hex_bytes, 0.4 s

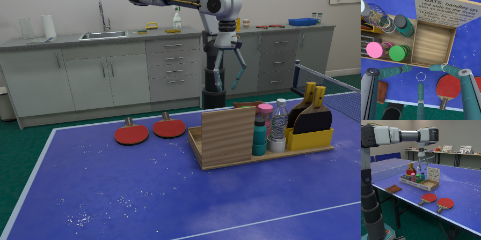R 154 339 965, -1 100 -2, -99 -1 15, 48, tips 0 -31 199, 26 15 200, -26 15 200. Base. Camera 576, -2 44 90, 100 4 0

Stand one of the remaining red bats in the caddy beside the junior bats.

74BB7C9587F47EABAABA1800800800800800800800800800800800800
